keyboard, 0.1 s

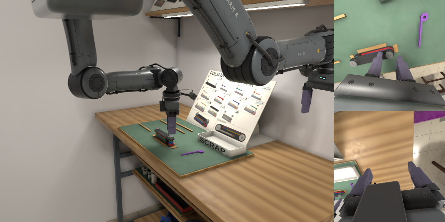R 466 228 780, 0 100 0, 51 0 -86, 94. L 18 365 1014, 0 100 0, 10 0 -100, 35. Base. Camera 452, 0 28 96, 100 0 0

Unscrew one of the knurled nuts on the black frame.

L> f7
